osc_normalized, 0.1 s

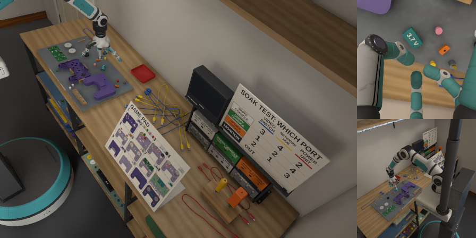R 682 31 910, -1 0 -100, 65 76 -1, 20, tips 0 -18 132, 113 -37 129, 11 15 133, -11 14 133, -113 -37 129. Base. Camera 40 -1109 1983, 51 37 -78, 73 -66 17

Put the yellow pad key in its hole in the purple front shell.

[0.036, 0.039, -0.026, -0.003, 0.005, -0.031, 0.74, 0.000, 0.000, 0.000, 0.000, 0.000, 0.000, 0.000, 0.000, 0.000, 0.000, 0.000, 0.000, 0.000, 0.000, 0.000, 0.000, 0.000, 0.000]
